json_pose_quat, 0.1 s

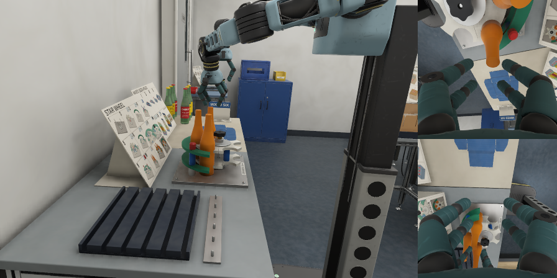R 463 -309 316, -2 -3 -100, -99 -14 2, 45, tips 19 -31 131, 19 31 131, -19 31 131, -19 -31 131. L 475 -104 240, -7 -27 -96, 99 -17 -2, 39, tips 18 28 131, 19 -27 131, -19 -24 130, -19 24 130. Base. Camera 331 1049 426, 13 -95 -29, -99 -15 4
{"right": {"position": [0.463, -0.309, 0.316], "rotation": [0.018, 0.754, -0.656, 0.002], "gripper": 0.045, "thumb": [0.019, -0.031, 0.131], "index": [0.019, 0.031, 0.131], "middle": [-0.019, 0.031, 0.131], "ring": [-0.019, -0.031, 0.131]}, "left": {"position": [0.475, -0.104, 0.240], "rotation": [0.082, 0.756, 0.640, -0.112], "gripper": 0.039, "thumb": [0.018, 0.028, 0.131], "index": [0.019, -0.027, 0.131], "middle": [-0.019, -0.024, 0.130], "ring": [-0.019, 0.024, 0.130]}, "base": [0.000, 0.000, 0.000]}

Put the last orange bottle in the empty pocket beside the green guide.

{"right": {"position": [0.463, -0.308, 0.316], "rotation": [0.019, 0.754, -0.656, 0.003], "gripper": 0.046, "ring": [-0.019, -0.032, 0.131]}, "left": {"position": [0.449, -0.078, 0.269], "rotation": [0.079, 0.756, 0.640, -0.114], "thumb": [0.018, 0.027, 0.131], "index": [0.019, -0.028, 0.131], "middle": [-0.019, -0.026, 0.131], "ring": [-0.019, 0.026, 0.131]}}
